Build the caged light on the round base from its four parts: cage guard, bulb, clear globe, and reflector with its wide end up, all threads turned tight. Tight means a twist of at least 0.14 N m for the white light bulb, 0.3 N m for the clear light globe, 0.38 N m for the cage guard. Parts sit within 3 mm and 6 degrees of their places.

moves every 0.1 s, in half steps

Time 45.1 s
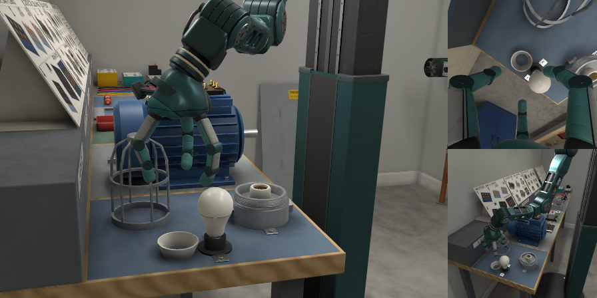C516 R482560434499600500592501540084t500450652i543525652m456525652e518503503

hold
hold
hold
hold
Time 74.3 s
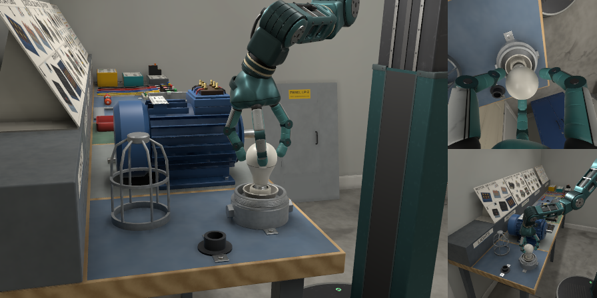C516 R518563470515599492588483455068t500458653i536521653m464521652e559493521

R500500500500434502500
R500500500500464500500
hold
hold
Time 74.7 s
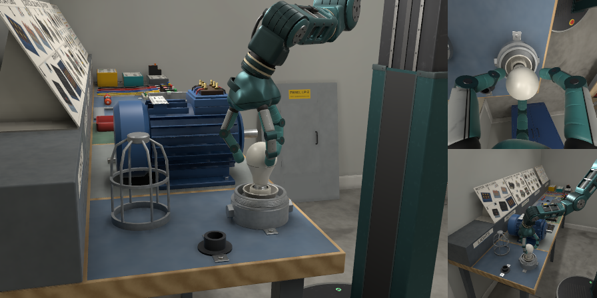C516 R518563470516599496596484476068t500458653i536521653m464521652e560496524

hold
R500500500500502500500t500506500i495497500m504498501
R500500500500504500500t500511500i490494500m509495501
R500500500500506500500t500503499i496498499m503498499
R500500500500512500500t500506499i492495498m509495498
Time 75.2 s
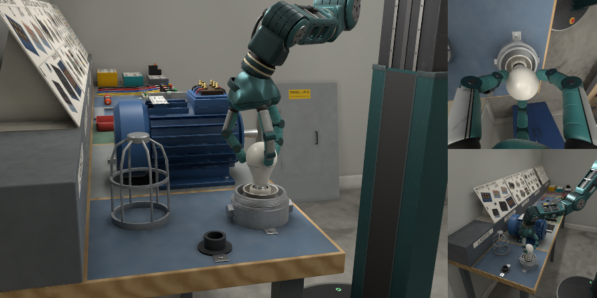C516 R518563470516599496595484474056t500464653i532518653m469518653e560495524

R500500500500528500500t500509497i488493496m511494496
R500500500500548500500i487492496m511493497
R502500502500578500500
R502500502500600500500
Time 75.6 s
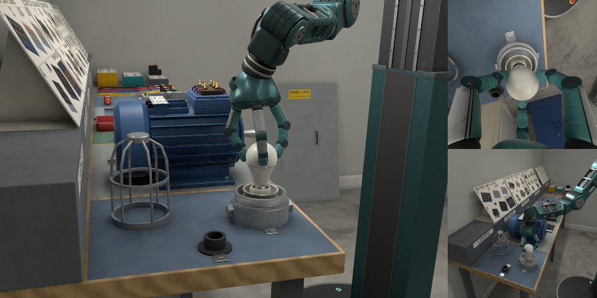C516 R518563470513599490581484444054t500465652i531518652m470517652e559493521

R502500500500612500500
R502500500500614500500i489493496
R504500499500614500500
R504500499500614498500
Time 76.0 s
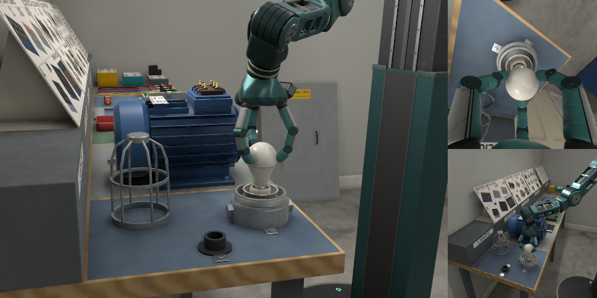C516 R518564470502599484516484403053t500465652i530517652m470517652e555487516

R504500499498614498500
R504500497498616498500
R502500498500616500500
R502500498500614498500
